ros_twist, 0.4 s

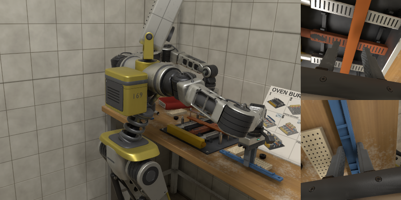R 245 -409 31, -1 0 -100, -100 0 1, 23. L 382 -46 104, -1 1 -100, 100 0 -1, 43. Base. Camera -728 -1009 602, 59 75 -29, 79 -61 3

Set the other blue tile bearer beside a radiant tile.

right_twist: {linear: {x: 0.000, y: -0.002, z: -0.004}, angular: {x: 0.00, y: 0.00, z: 0.00}}
right_gripper: {position: 0.000}
left_twist: {linear: {x: 0.008, y: -0.040, z: -0.023}, angular: {x: 0.00, y: 0.00, z: 0.00}}
left_gripper: {position: 0.043}
cmd_vel: {linear: {x: 0.000, y: 0.000}, angular: {z: 0.000}}
